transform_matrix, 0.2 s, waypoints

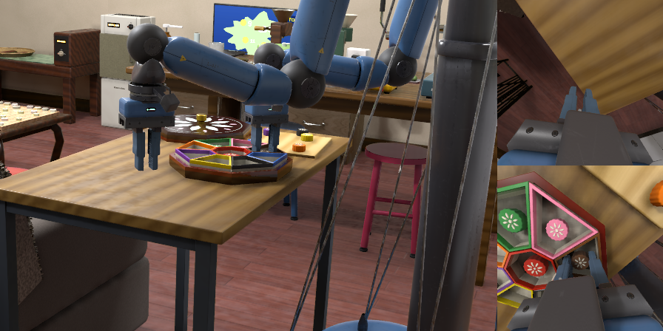R 334 85 36, 0 0 -100, -47 -88 0, 33. L 280 540 100, 0 0 -100, -47 -88 0, 16. Base. Camera -706 1531 480, 58 -77 -26, -79 -61 5
right matrix: 0.881 -0.473 -0.002 0.334 -0.473 -0.881 0.002 0.085 -0.003 -0.001 -1.000 0.036; gripper: 0.033
left matrix: 0.882 -0.471 0.001 0.280 -0.471 -0.882 -0.002 0.540 0.002 0.001 -1.000 0.100; gripper: 0.016
base: 0.000 0.000 0.000

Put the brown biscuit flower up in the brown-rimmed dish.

right matrix: 0.881 -0.473 -0.001 0.334 -0.473 -0.881 0.003 0.085 -0.003 -0.002 -1.000 0.034; gripper: 0.039
left matrix: 0.882 -0.472 0.001 0.280 -0.472 -0.882 -0.003 0.540 0.002 0.002 -1.000 0.100
